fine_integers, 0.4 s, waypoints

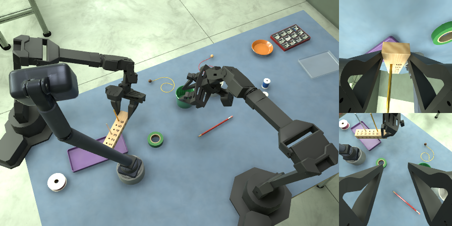R 239 -123 1056, -2 65 -76, 100 5 2, 44. L 173 96 908, -56 -2 -83, -3 -100 5, 39. Camera -369 -300 1921, 51 19 -84, 33 -94 -2
23890,-12323,105558,-17562,-18674,-6667,4448,17317,9563,90768,29691,-585,-9073,3939

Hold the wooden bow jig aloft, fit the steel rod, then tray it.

23889,-12326,105557,-17550,-18682,-6677,4433,12486,9872,89298,30053,-7227,-9367,3452
